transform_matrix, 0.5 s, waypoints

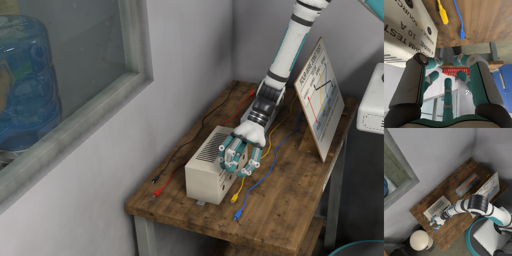R 472 384 137, 23 62 -75, -42 76 50, 42, tips 0 -29 146, 27 -9 146, 17 23 147, -17 24 146, -28 -8 147. Base. Camera -12 1611 1069, 38 -77 -51, -91 -42 -5
matrix: -0.877 -0.423 0.226 0.472 -0.205 0.756 0.621 0.384 -0.434 0.499 -0.750 0.137; gripper: 0.042; thumb: 0.000 -0.029 0.146; index: 0.027 -0.009 0.146; middle: 0.017 0.023 0.147; ring: -0.017 0.024 0.146; little: -0.028 -0.008 0.147
base: 0.000 0.000 0.000

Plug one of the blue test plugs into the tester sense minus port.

matrix: -0.858 -0.514 0.012 0.448 -0.350 0.602 0.718 0.432 -0.376 0.611 -0.696 0.059; middle: 0.017 0.023 0.146; little: -0.029 -0.009 0.147
